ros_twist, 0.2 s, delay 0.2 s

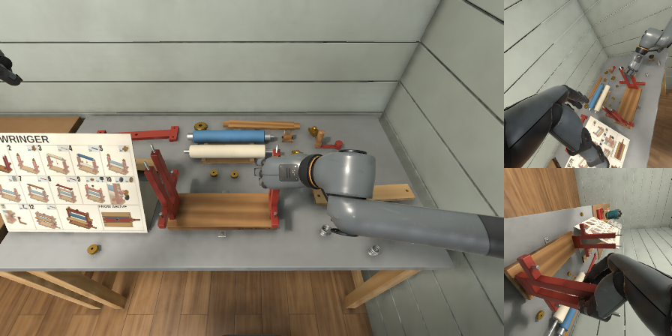R 488 -58 222, 69 0 -72, -3 100 -3, 22, tips 14 24 123, 25 63 125, 6 61 123, -14 60 121. L 370 349 525, 1 -1 -100, -82 57 -1, 96, tips 17 13 122, 29 -106 123, 6 -107 125, -18 -107 121. Base. Head 0 50. Camera 127 0 685, 64 0 -77, 0 -100 0

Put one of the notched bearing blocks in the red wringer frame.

right_twist: {linear: {x: -0.002, y: -0.004, z: -0.175}, angular: {x: 0.00, y: -0.05, z: 0.01}}
right_gripper: {position: 0.007}
right_thumb: {thumb_x: 0.000, thumb_y: 0.000, thumb_z: 0.000}
right_index: {index_x: 0.000, index_y: 0.000, index_z: 0.000}
right_middle: {middle_x: 0.000, middle_y: 0.000, middle_z: 0.000}
right_ring: {ring_x: 0.000, ring_y: 0.000, ring_z: 0.000}
left_twist: {linear: {x: 0.000, y: 0.000, z: 0.000}, angular: {x: 0.00, y: 0.00, z: 0.00}}
left_gripper: {position: 0.096}
left_thumb: {thumb_x: 0.000, thumb_y: 0.000, thumb_z: 0.000}
left_index: {index_x: 0.000, index_y: 0.000, index_z: 0.000}
left_middle: {middle_x: 0.000, middle_y: 0.000, middle_z: 0.000}
left_ring: {ring_x: 0.000, ring_y: 0.000, ring_z: 0.000}
cmd_vel: {linear: {x: 0.000, y: 0.000}, angular: {z: 0.00}}
head: {pan: 0.00, tilt: 0.00}
